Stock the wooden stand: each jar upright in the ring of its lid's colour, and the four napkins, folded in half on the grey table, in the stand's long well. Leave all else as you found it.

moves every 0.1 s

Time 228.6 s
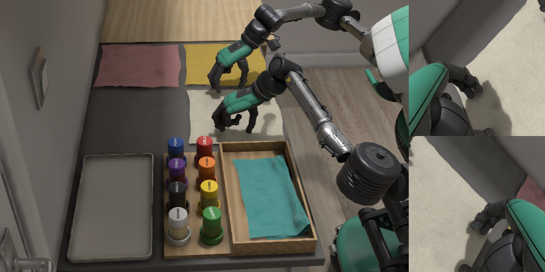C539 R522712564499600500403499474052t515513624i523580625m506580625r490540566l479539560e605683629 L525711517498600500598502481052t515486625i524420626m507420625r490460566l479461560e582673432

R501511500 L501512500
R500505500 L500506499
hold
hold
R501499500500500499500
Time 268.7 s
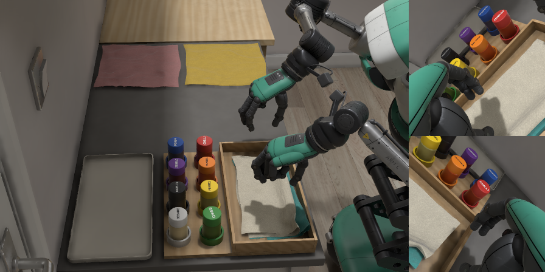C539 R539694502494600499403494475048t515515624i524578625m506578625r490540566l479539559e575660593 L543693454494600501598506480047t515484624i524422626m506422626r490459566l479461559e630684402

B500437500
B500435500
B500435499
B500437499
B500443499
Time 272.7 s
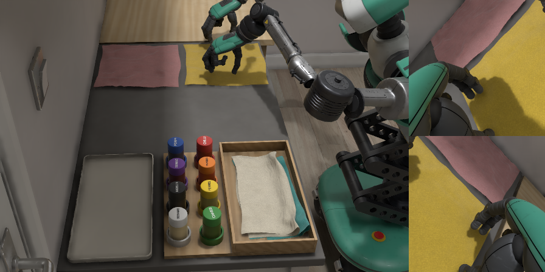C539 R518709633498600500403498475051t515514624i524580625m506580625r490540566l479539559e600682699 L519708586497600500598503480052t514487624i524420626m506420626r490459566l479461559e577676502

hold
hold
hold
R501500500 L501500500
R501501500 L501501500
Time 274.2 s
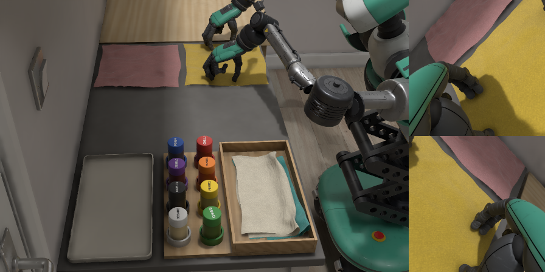C539 R518716633498600500403498475051t515514624i524580625m506580625r490540566l479539559e601684700 L519715586497600501598503480051t514486624i524420626m506420626r490459566l479461559e576679501

Lt501500500
L500502500
hold
Rt501499500
Rt501500500 Li500501500m500501500
R499503500t501505500i500498500m500498500 L499502500t501495500i500503499m500503499r500500499
R499503499t500502500 Lt501489499i499506499m500506499r500500497l500500498
R499503499t500505500 L498502500t502479497i499510499m500510498
R498503499t501514499i499494500m500494499r500500498l500501498 Lt503470493i499513498m500513497r500500497l501500497
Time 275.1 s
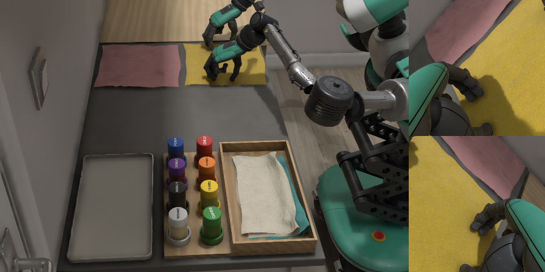C539 R518716633498600500403498475049t514514624i524578625m506578625r490540566l479539559e601684700 L519715586498600500598502480031t515474623i523428625m506428624r490459563l479461557e576679501

R497503500t501505500i500496500m500496500r499500500l500500501 L497502500t502475494i499512498m499512497r500500497
Rt501508500i500497500m500497500l500501500 Lt501489498m500507499l501499498
R498503500t502517497i500493499m500494499r500500498l500500498 L498500501t499502502i500503500m500503501r500500497l500500498
R498503499t502520497i499492499m500492498l501500497 L499500501500500501500t499506503l500500498
R497503499500500501500t502527494i499489498m500489497r500500497l501501497 L499500500t499508503i501498501m500498501r500500499l501500500
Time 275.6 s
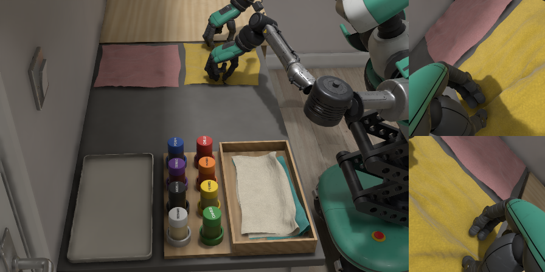C539 R517716632498600500403498475025t516528623i523568624m506568624r490540563l479539557e600684699 L518715586497600500598503480008t516461621i523438623m506437623r490460560l479460554e576679501

Rt500493501i500500501m500499501r500500503l500500502 L499500500t499511503i501495502m500496502r500500503l500500502
Rt500497501i501500500m500500501r500500502 L498499500t499513503i501493502m500494502r500501504
R499500500500500501500t500499501i500498500m500499501r500501499l500500499 Li501496502m500497502l500499503
Rt501511498i500494499m500494499r500500497 L499501500t499509502i501498501r500500502l500500503
Rt501514497i499492499m500493498r500500497 L500501501500500501500t499508502r500500502l500500502
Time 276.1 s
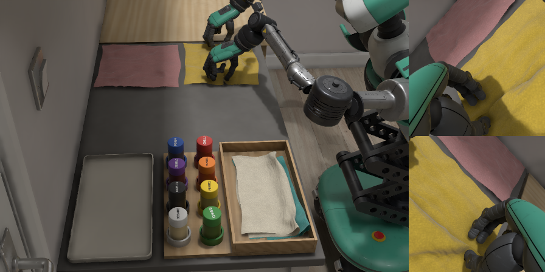C539 R517716632497600500403497475012t516535622i523562624m506563624r490541562l479540556e600684699 L517715586497600501598504480024t515471624i524432626m506432626r490460564l479460558e576679502

R499501500t499493502i501504501m500503501r500499503l501499503
Rt498486504r500499503l500499504 L501502500t499507502i499500500r500500502l500501501
Rt498487503i501508502r500500502l500499503 Lt499507502
Rt499489502m500502501r500500501l500500501 Lt499508501
Rt499490501i500501500
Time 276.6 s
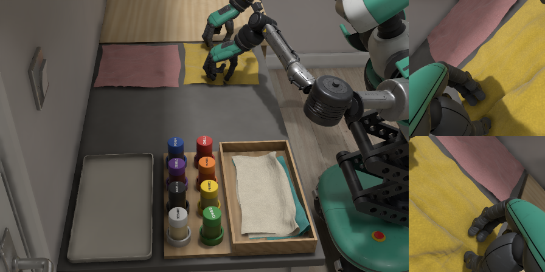C539 R516716632496600500403496475022t515531623i524568626m506567625r490540565l479539559e600684699 L517714586496600501598504481025t515472625i523432626m506432626r490460566l478461559e576679502

Rt499489502i500499500 Lt499509501
R500500500t499489502 L500500500t499509501
Rt499489502
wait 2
Rt500494501 Lt500503500
hold
Rt500495501 Lt500502500
R501502501t500496501 L500501500t500501500
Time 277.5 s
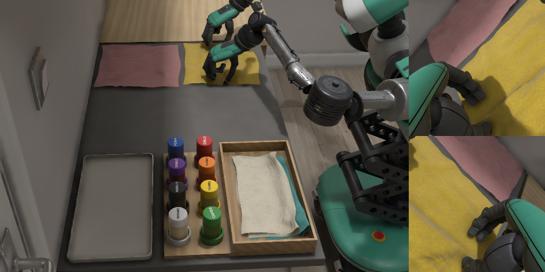C539 R516715632497600500403497475028t515524625i524567626m506567625r490540566l479539559e600684699 L517714586496600501598504480030t515477625i523432626m506432626r490460566l478461559e576679502

R500504501 L499503500
R499506500499500500500t500503500i500498500m500499500 L497504500t500499500i500501500m500501500
R497506500t500508498i499495499m500496499r500501499l500500499 L495504500t501489498i500505499m500505498r500499499l500500499
R496506501500500499500t501504499i500498500m500499500r500500501l501500500 L494504500t502479494i499510497m500510496r500500497l501500497
R495506501t501512497i499496499m500496499r500500499l500500499 L493504499t503468490i499514496m499513495
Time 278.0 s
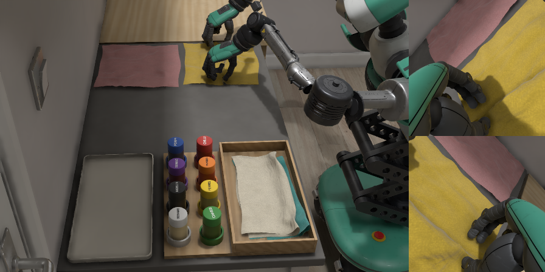C539 R516716632497600499403497475026t515523625i524564625m506565625r490540566l479539559e599684699 L516715586496600500598504480011t516465622i523439624m506439623r490460564l479461558e576680502

R495505500t502522494i499493498m500493497r500500497l500501498 L493503500i499511496m499510496r500500497l501499497
R495505500500500501500t503533489i498488496m499488495l501500497 L495501500i499508498m500507498r500500497l501499497
Rt503528490i499490496r500500497l501501497 L496500500t501493498i499507499m500505499r500500497
R497502500i499493498m499493498r500500497 Lt501492497r500500497l500500498
R498502501500500501500t501513495i499493498m500494498l500500498 Lt501492497i499507498m500505499r500500497l500500498
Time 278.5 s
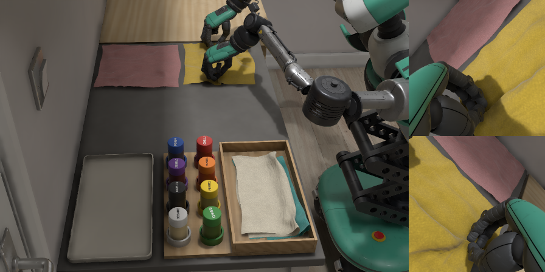C539 R514716632497600499403496475000t517543620i523557623m505557622r490540561l479540555e598684698 L514715586496600501598504480000t516453619i523446623m506447621r491460560l479460554e576680503

Rt501514495i499492498m500494498r500500497l500500498 Lt501496499i499505498m500503500l500500498
Rm500494498l500500498 Lt500500501i500503499m500501501r499499498l500499498
Rt500511496m500494498r500501497l500501498 Lt500503502i500502500m500499501
Rt500507498i499494498m500496499l500501498 Lt500505503i500501501m500498502r500499499
Rt499503500i500496499m500498500l500501498 L499501500t499505503i500500501r500498499l500499500
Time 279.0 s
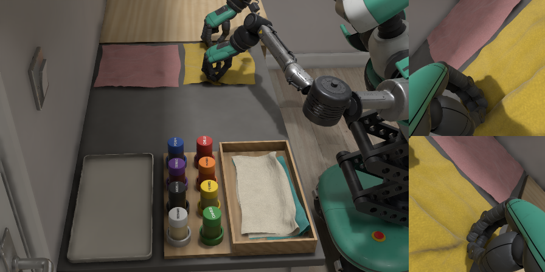C539 R514716632496600499403496475000t517544621i523557624m506557623r491541557l479541552e599684698 L514715586496600501598504480000t516457622i523446624m506447624r490459557l479459552e576680503

Rt499500501i500497500m500499501r499501499 Lt499505502i500499501r500498500l500500501
Rt499498501i500498500m500500501l500501499 L499502500500500500500r500499502l500500502
Rt498497501i500499500r499502500 Lt500503501r500501503l500501503
Rt498496501r500501501l500500502 Lt500504502m501499501r500501503
Rr500500503l501499503 Li501498501r500501503l501501503
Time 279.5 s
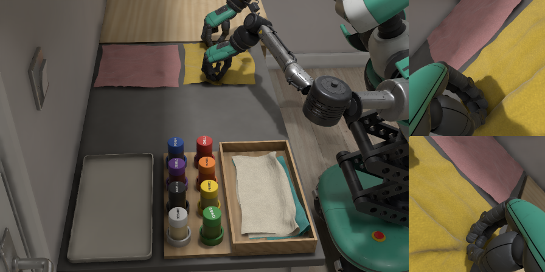C539 R514716632496600499403495475000t516542622i523556625m506557624r490542557l478542551e599684698 L514715586495600501598505480000t515459623i523447624m506446624r490459560l478460554e576680503

R500503500t499496502i500500501m500501501r500499504l501499503 Lr500500503
Rt499496502i500501501l501499503 Ll501501502
Rt499496502 L500502500r500500502
R500502500500500499500t499494501i501503500m500502500r500500502 L500500500500500499500t499506501i500497500m500498500l500500501
R500499500500500498500t499493501i501504500r500499503l500500502 L500498500500500498500m500497500r500500502l500500502
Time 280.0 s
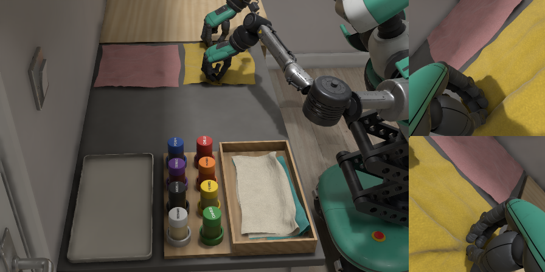C539 R514716632496600499403496475002t516540623i523557625m506558625r490541562l479540556e599684698 L514715585496600501598504481001t516461623i524444625m507445625r490459564l479461557e576680503

R500496500501500498500t499487501i501510500m500508500r500498504 L502495501499500498500t499511501i500491500m500491500
R502493500501500498500t499493502i500504501m500503501 L504492501499500498500t500505501i500496501m500496501r500500502l500500502
R503492500500500498500t500491501i500507501m500507501r500500502l500500502 L506492500500500498500t500507500i500493500m500492500r500501501
R502494501500500498500t500492500i500507500m500508500 L506495500500500498500t500510500i500490500m500490500r500501501
R500498501501500498500 L503499500500500498500i500491500
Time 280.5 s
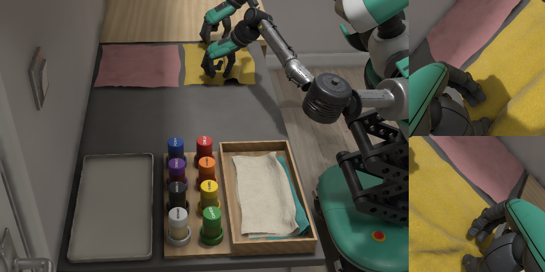C539 R514713632500600500403500475024t515527625i524566626m506567626r490540566l478540558e597683697 L516712586500600500598500481021t515471624i524435625m507435625r490460566l479461560e576678503

R500501500l500499501
R500503499500500499500t500498500m500501500 L500503500500500499500
R501505500 L501505500
R501506500l501500500 L501506500
R500506500 L500506500
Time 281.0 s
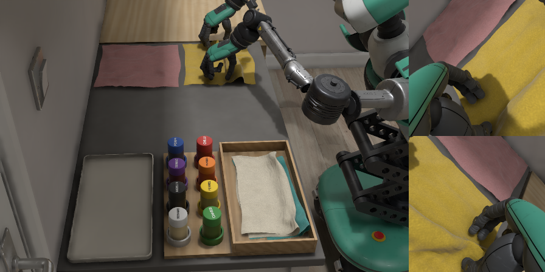C539 R514715632501600500403501475033t515523624i524570625m506571625r490540566l478539559e597683697 L516714586501600500598499480033t515477624i524430625m507429625r490460566l479461560e575679503

R500505500 L500505500
R500504500 L500504500
hold
Rt500498500i500504500m500503500 Lt500502500i500497500m500498500
R501504500t500497500m500504500 L501503500i500496500
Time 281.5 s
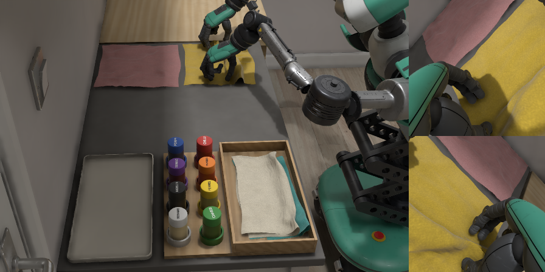C539 R514716632501600500403501475033t515523624i524571625m506571625r490540566l479539559e597683697 L516715586501600500598499480034t515478624i523429625m507429625r490460566l479461560e575680503

R503504500500500500500t501496501i500506501m501505501 L502503500499500500500t500503500i500495500m500497500
R503503500t501493501i500507501m501507501 L503503500t500504500i501493500m500495500
R503503500500500500500t501492501i500507501 L503502500500500500500
R503504500t501488500i500510500m500508500 L503502500500500500500t500507500i501491500m499493500
R504504500500500501500t501490500i500507500m500505500 L503502500500500501500m499495501
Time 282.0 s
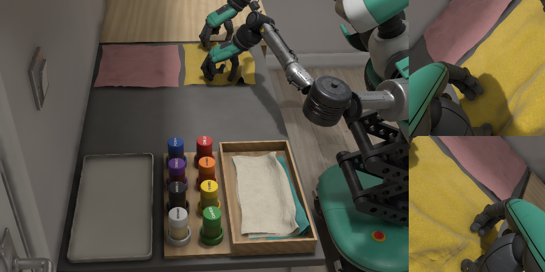C539 R516716632500600500403500475044t515519624i523578625m507579625r490540566l479539559e598684698 L517715586500600500598500481044t515480624i524421625m506422625r490460566l479461560e576680502

R504504501t501485500i500510500m500508501 L503502501t501511501i500491501m500492501
R504504501i500506500m500504501 L503502501i500497501
R504504500t501481500i500503500m500504500 L504502500t501515500i500499500m500491500
R504504500t501483500i500499500 L504503500t500514500i500502500m500494500
R505504500t501482499i500501500m500505500 L504503500t500518500i500498500m500492500
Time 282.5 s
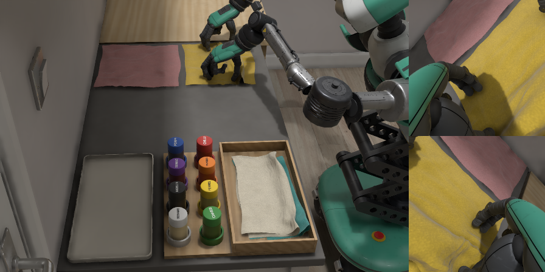C539 R517716632499600500403499475060t515510624i523585625m506585625r490540566l479539559e599684699 L519715586499600500598501481056t515486624i524417625m506414625r490460566l479461560e576680502

R505504501t501483499m500506500 L505502501t500516500i500498500m500495500e501497499
R505504501t501482498i500503500 L505503501t500520499i500495500m500493500
R504504501500500501500 L504503501t500516498m501500500
Rt500497500i500499500m500500501 L502502500500500501500m500501500
R501503500t500516502i500494500m500494500r500500499l500500499 L501502500t500492501i499504500m500504500
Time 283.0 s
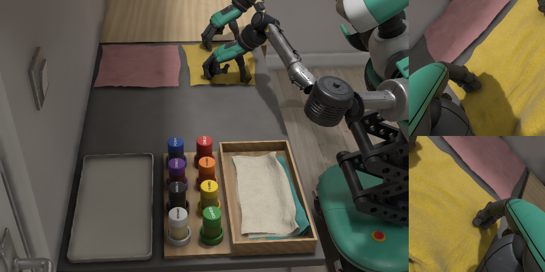C539 R519716632498600500403498475080t516493623i523587625m506590625r490540566l479539559e601684700 L520715586498600500598502481082t515507623i524412626m506408625r490460566l479461560e576679501

Rt500529502i500489500m500488499r500500497l500500497 Lt500475502i499510500m500510500r500500497l500500497
Rt501538499i499486499m500483498 Lt501464500i499515499m500515499
Rr500500497 Lt502465498i499513499m500513498r500500497l501500497
Rt500499499i501511500m500509501r500500502l500500502 Lt502477497i500510499m500509499r500500497l501499498
Rt500488500r500500502l500500502 Lt500511499i501491500m500496501r500500502l500500502
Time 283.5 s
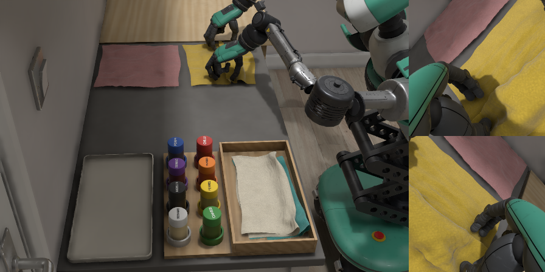C539 R519716632499600500403499475049t515516624i523580625m506581625r490540564l479539558e601684700 L521715586498600500598502481031t516472623i523429625m506424624r491460562l479460556e576679501

Rt500484499 Lt499526501i501484501m500488502r500500502l500500503
Rt499485500i500504500r500500502l500500501 Lt499530500i501483500l500501503
Rt499485499 Lt499527499i500490500r500500502
Rt499484499 Lt499521498i500497500l500500501
Rt499484499 Lt500514498
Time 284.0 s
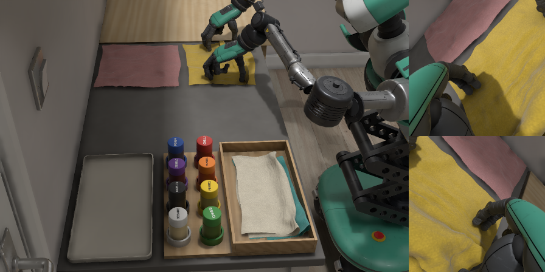C539 R518716632498600500403498475067t515506624i524588626m506588625r490540566l478539559e600684700 L520715586498600500598502481080t515506623i524411625m506412625r491460566l479461559e576679501

R502504501 Lt500497500i500501500
Rt500489499 Lt500489502
Lt500488502m501500500
Lt500492501
Rt501495500 Lt501491501
Rt501497500 Lt501491500
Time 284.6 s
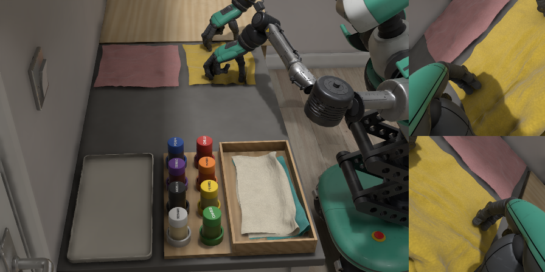C539 R519716632499600500403498475074t515500624i524588626m506588625r490540566l478539559e601684700 L520715586498600500598502481073t515499624i524412625m507411625r491460566l479461560e576679501

Rt501499500 Lt501491500
Rt501500500 Lt501491500
Rt501501500
R500501500t501502500 L499500500t501493500
R500498500t501503500 L499497500t500492500i500503500m500503500
R500494500t501503500 L500493501t500491500i500509500m500508500
R500491500t500503500 L501490501t500489500i500513500m500512500
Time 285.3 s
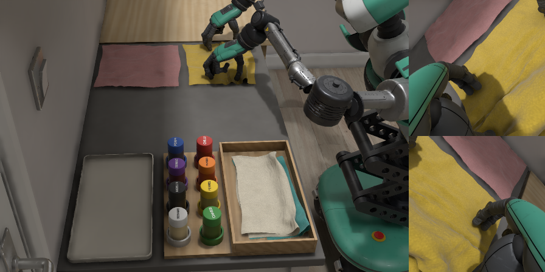C539 R519715632499600500403499475071t516503624i524588626m506588625r490540566l478539559e601684700 L520714586499600500598501481058t515488624i524415625m507414625r491460566l479461560e576679501

R500491500t500502500 L502491500t500489500i500512500m500512500
R500493500 L501493500t500490500i500512500m500512500
R499496500 L501496500t500498500i500502500m500502500
R499497500 L501497500t501487498i499507499m499507498r499499498l500500498
Lt500499500i500503500m500504500r499500500l500501500
